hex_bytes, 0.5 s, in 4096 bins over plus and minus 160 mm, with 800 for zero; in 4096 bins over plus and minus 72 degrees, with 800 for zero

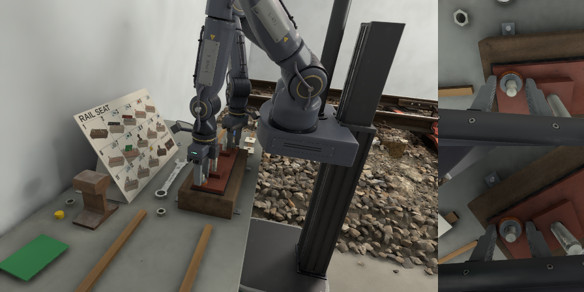R 89 410 927, 0 100 0, -61 0 -79, 42. L -21 411 665, 0 100 0, 38 0 93, 42. Base. Camera 514, 3 42 91, 100 -8 0

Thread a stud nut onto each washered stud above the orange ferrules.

7697F55E97FB80C8569E083F7C05F08008008009F4800800800
